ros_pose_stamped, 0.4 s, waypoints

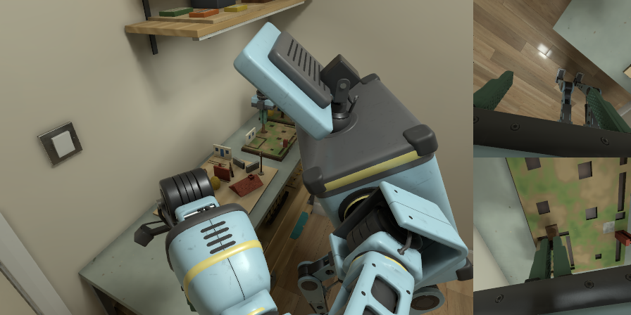R 299 -637 109, 0 1 -100, -91 41 0, 6. L 408 301 244, -1 0 -100, 0 -100 0, 110. Base. Camera 290 624 741, 10 -82 -56, -100 -9 -4
right_pose: {position: {x: 0.2988, y: -0.6372, z: 0.1092}, orientation: {x: -0.543, y: 0.840, z: 0.003, w: 0.001}}
right_gripper: {position: 0.0057}
left_pose: {position: {x: 0.4077, y: 0.3013, z: 0.2442}, orientation: {x: -1.000, y: -0.001, z: 0.003, w: 0.001}}
left_gripper: {position: 0.1100}
base: {forward: 0.0000, left: 0.0000, turn_left: 0.000}

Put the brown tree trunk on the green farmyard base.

right_pose: {position: {x: 0.2889, y: -0.6778, z: 0.0964}, orientation: {x: -0.542, y: 0.840, z: 0.003, w: -0.002}}
right_gripper: {position: 0.0000}
left_pose: {position: {x: 0.4080, y: 0.3012, z: 0.2443}, orientation: {x: -1.000, y: -0.001, z: 0.003, w: 0.002}}
base: {forward: -0.0001, left: 0.0001, turn_left: 0.000}
